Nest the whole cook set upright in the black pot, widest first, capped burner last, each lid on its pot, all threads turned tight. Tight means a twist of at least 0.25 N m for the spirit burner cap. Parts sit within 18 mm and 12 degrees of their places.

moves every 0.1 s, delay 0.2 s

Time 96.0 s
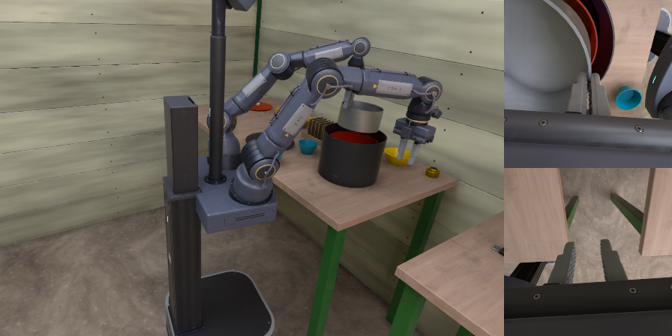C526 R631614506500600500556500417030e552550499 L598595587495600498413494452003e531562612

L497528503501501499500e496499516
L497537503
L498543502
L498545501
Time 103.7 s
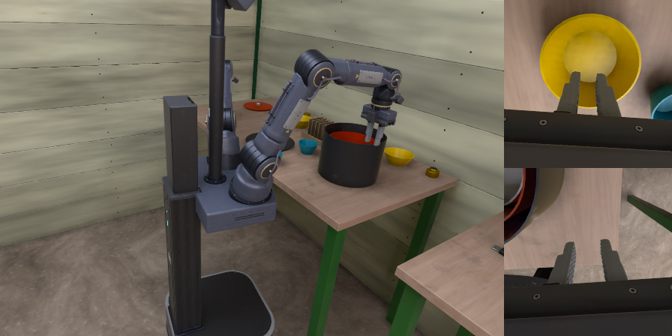C526 R615614542500600500556500417030e546546505 L461652757500600500548500412018e467582679

R500500497
hold
hold
L499503499500500500540
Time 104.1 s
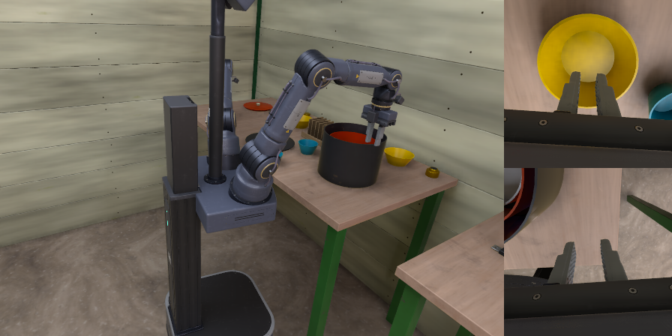C526 R615614542500600500556500417030e546546505 L462652756500600500548500412018e467581679

L499507499500500500540
L499514499500500500540
L500519499500500500540
L500521499500500500540
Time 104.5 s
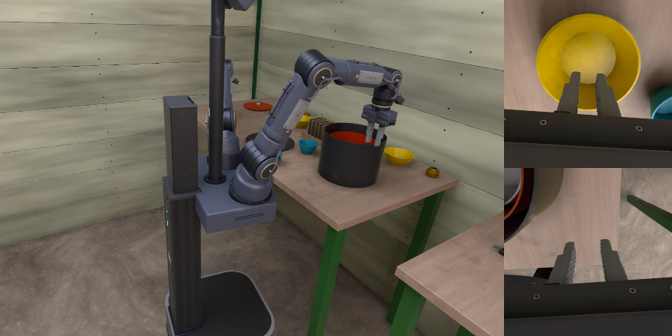C526 R615614542500600500556500417030e546546505 L462654756500600499548500412018e467582679

L500518498501500500540
L499512498501500500530
L500506499
hold
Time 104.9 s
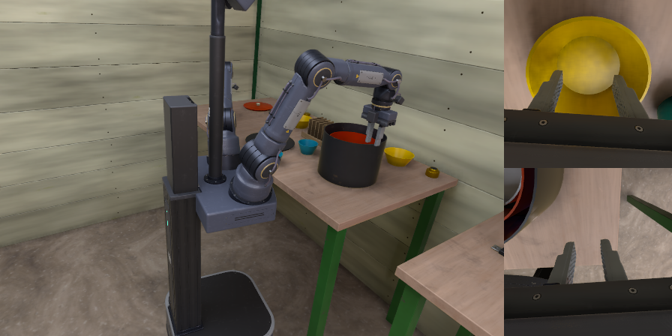C526 R615614542500600500556500417030e546546505 L462663756500600500548500412067e467584680

L500500499
hold
hold
L499498499500500500520
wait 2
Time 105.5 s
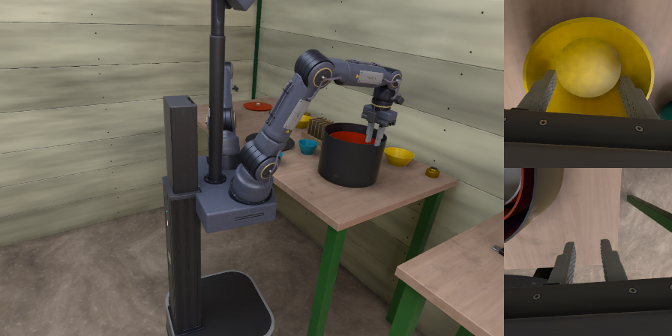C526 R615614542500600500556500417030e546546505 L462664756500600500548500412075e467584681

hold
L500499498
hold
L500497498
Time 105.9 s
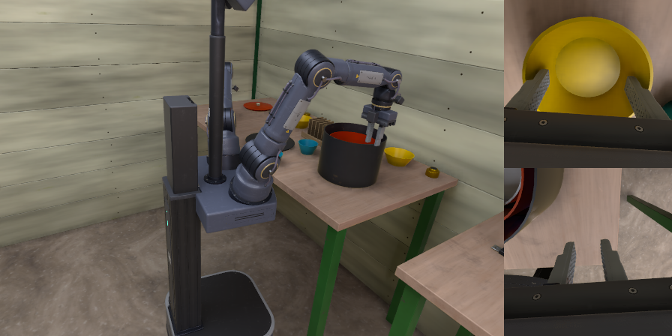C526 R615614542500600500556500417030e546546505 L462664756500600500548500412092e467585681

R499499499 L500493499
R498499499 L504485495
R498499500 L511475490
L523468481
